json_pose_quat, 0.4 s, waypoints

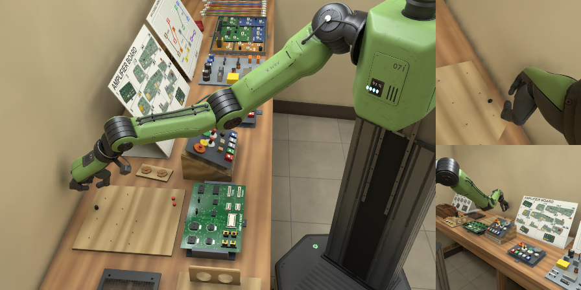R 623 -509 81, -14 -22 -97, 86 -52 -1, 8, tips 18 31 106, 18 63 108, 6 44 74, -10 40 66. Base. Camera 934 308 894, -53 -55 -64, -71 71 -2
{"arm": {"position": [0.623, -0.509, 0.081], "rotation": [0.060, 0.863, 0.488, -0.115], "gripper": 0.008, "thumb": [0.018, 0.031, 0.106], "index": [0.018, 0.063, 0.108], "middle": [0.006, 0.044, 0.074], "ring": [-0.010, 0.040, 0.066]}, "base": [0.000, 0.000, 0.000]}

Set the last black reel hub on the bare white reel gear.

{"arm": {"position": [0.633, -0.509, 0.006], "rotation": [0.067, 0.838, 0.530, -0.112], "gripper": 0.007}}
